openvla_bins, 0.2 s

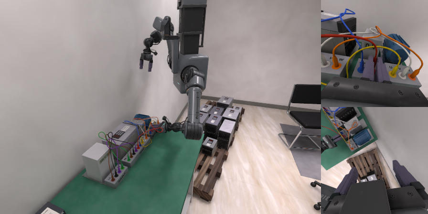R -127 -322 1403, -14 92 37, -74 -34 58, 94. L -62 160 1329, -89 5 45, 39 -42 82, 10. Base. Camera 817, -2 -89 -45

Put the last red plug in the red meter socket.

128 128 128 128 128 128 255 128 132 130 128 128 128 0 128 128 128
